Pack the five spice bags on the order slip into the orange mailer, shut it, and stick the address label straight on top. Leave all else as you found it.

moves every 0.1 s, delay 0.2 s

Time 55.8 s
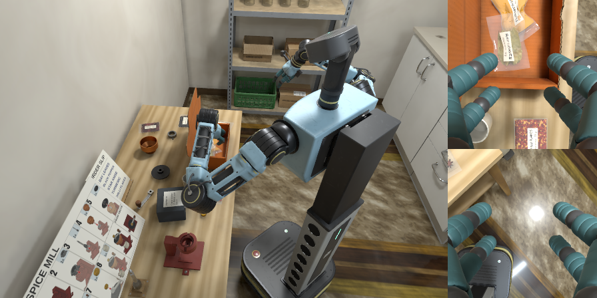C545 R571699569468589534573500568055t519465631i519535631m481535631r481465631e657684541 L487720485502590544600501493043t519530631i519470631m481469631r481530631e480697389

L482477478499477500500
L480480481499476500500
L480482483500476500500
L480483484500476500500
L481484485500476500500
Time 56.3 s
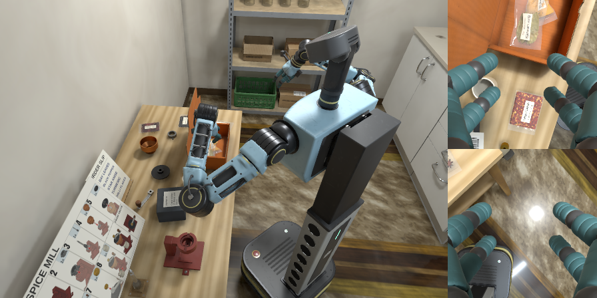C545 R571699569469589534573500568055t519465631i519535631m481535631r481465631e657684541 L481709474491591542598500520043t519530631i519470631m481469631r481530631e479691381

L481484485499476500500
L481485486499477500500e494483496
L481485487500478500500e494477493
L484488489500482501500e495479494
L489490492500486501500e495484496
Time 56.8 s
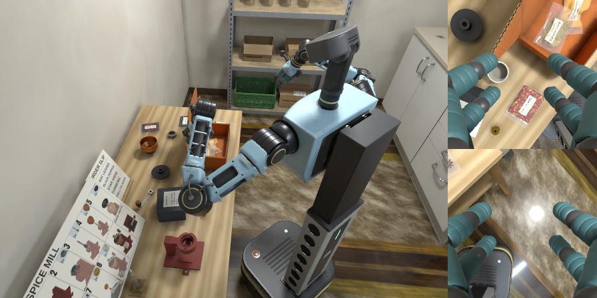C545 R571699569469589534573500568055t519465631i519535631m481535631r481465631e657684541 L472702468479591536586500551043t519530631i519470631m481469631r481530631e479688380

L494494495
L497497497500496500500
hold
hold
hold
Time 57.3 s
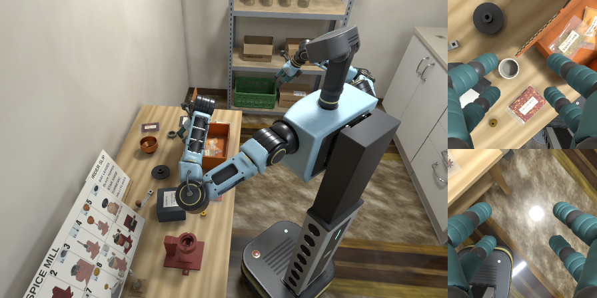C545 R571699569469589534573500568055t519465631i519535631m481535631r481465631e657684541 L467699465472591532575500566043t519530631i519470631m481469631r481530631e477682379

hold
B502497506
B505492515
B510487527
B514482537
B518477547
